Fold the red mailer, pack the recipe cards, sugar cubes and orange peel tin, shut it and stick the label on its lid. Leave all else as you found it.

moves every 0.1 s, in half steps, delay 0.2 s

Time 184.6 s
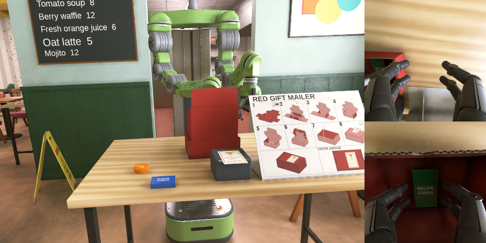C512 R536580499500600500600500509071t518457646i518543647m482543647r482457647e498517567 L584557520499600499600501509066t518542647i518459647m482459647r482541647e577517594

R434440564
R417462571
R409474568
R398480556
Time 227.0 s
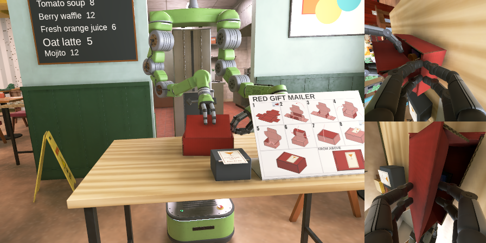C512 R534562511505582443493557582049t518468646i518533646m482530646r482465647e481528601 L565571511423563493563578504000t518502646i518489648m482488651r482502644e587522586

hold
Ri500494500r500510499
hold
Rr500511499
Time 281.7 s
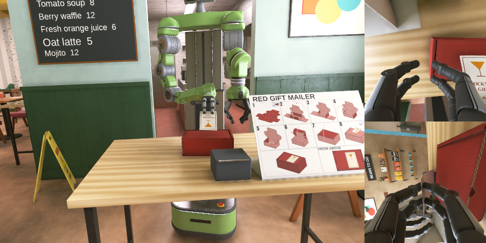C512 R535551515490531405503595530000t518491645i518501644m482503644r482493645e491539632 L564555499501600507401500512024t518520647i518480647m482480647r482520647e576502570

hold
hold
R496498501 L499498502
hold
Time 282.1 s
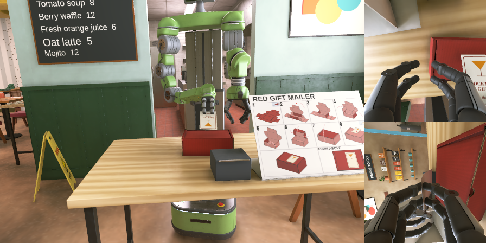C512 R535551515490531405503595530000t518491645i518501644m482503644r482493645e491539632 L564555499501600507401500512024t518520647i518480647m482480647r482520647e576502570

R497498503
L499498504
Rm499479489r500532478
hold
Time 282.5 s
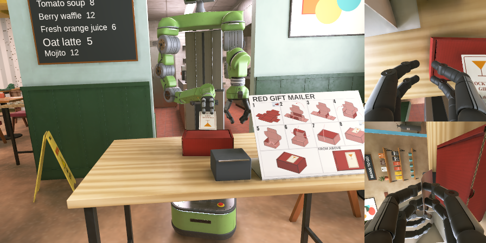C512 R534551515490531405503595530000t518491645i518501644m482503644r482493645e490539632 L564555499501600507401500512024t518520647i518480647m482480647r482520647e576502570

R498512499 L475502498
R494536493 L430510490
R492548494502500500500 L398516487
R496542499506500499500 L389520489
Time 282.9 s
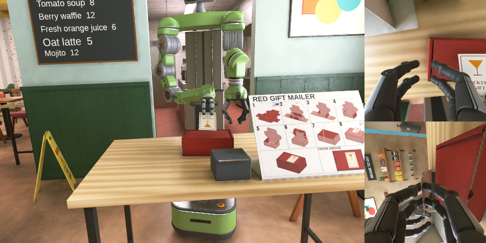C512 R534552515490531405503595530000t518491645i518501644m482503644r482493645e490539632 L562555499500600507401500512024t518520647i518480647m482480647r482520647e575502570

R497532505510500500500 L396524495498498500500
R499522506514500499500 L411528504
R501514506514500499500 L439522510
L473510508
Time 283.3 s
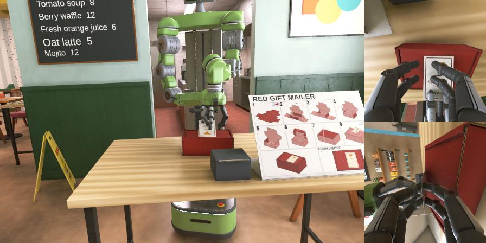C512 R533562514490536407504593536000t518491645i518501644m482503644r482493645e491540632 L537561496501600508401500511024t518520647i518480647m482480647r482520647e565500564

R501500504502500500500 L495502503
hold
hold
hold
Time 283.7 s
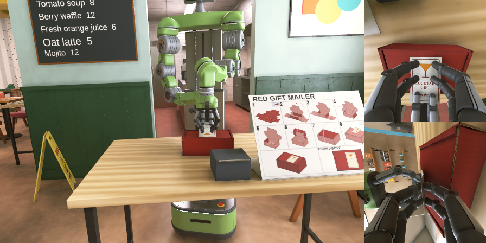C512 R533564515490540409504591540000t518491645i518501644m482503644r482493645e491539632 L532563497501600507401500511024t518520647i518480647m482480647r482520647e562501564

hold
R502498501
hold
hold
hold
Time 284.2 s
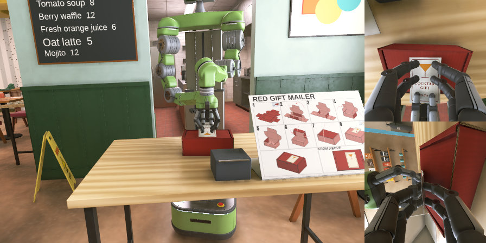C512 R533564514490540409504591540000t518491645i518501644m482503644r482493645e491539631 L532563497501600507401500511024t518520647i518480647m482480647r482520647e562501564

L499512504
L499524506
L501526506
Rt501518490i499481490m499484492r499525484 L500522502
Rt500506497i500493497m500494498r500509496 L503516503
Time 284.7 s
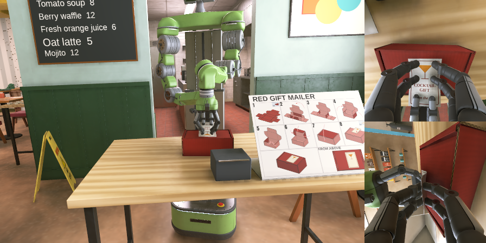C512 R533564514490541409504591540000t518491645i518501644m482503644r482493645e491539631 L532566497501600507401500511024t518520647i518480647m482480647r482520647e562502564

Rt500499500i500499500m500501500r500499500 Lr500502501
Rt500498500i500501500
R500498500t500498500i500501500m500502500r500499499 Lt501501500
Rt500498500i500502500m500503500r500499499 Li500499501r500502501
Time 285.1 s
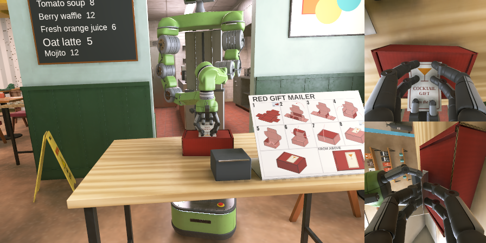C512 R533563515490540409505591540000t518490645i518502645m482503644r482491646e491539631 L531567497500600506401499511023t518520646i518481646m482480646r482519646e562503564

Rt500494500i500508500m500508500r500495499 Li500498501
Rt500492501i500517501m500514502r500491501 Lr500502501
Rt500494501i500519501m500512502r500493501
Rt500498501i500517501 Lt501500501r500501500
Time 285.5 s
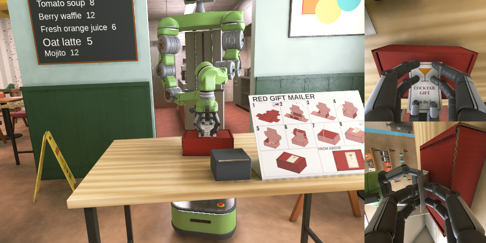C512 R533563515490540409504591540003t518486645i518505645m482507644r482489645e491539631 L532568497500600506401500511023t518520646i518481646m482480647r482520647e562503564

Ri500512501 Li500497502r500499499
hold
R500504502 Li500497502
R500502502i500509502 Lt500501501
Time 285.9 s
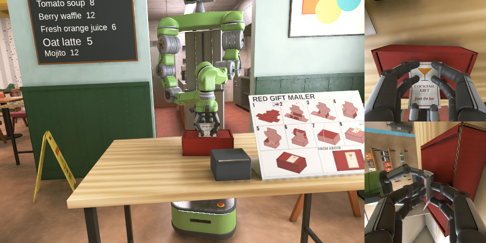C512 R533563514490540409504592540022t518481646i518519645m482518646r482482646e491539631 L531568497500600505401500511023t519519646i518481646m482480647r482521647e562503564

R500500500
R500500500i500508502
R500498500i500506502 Lt500502501
R500498498 Li500496502
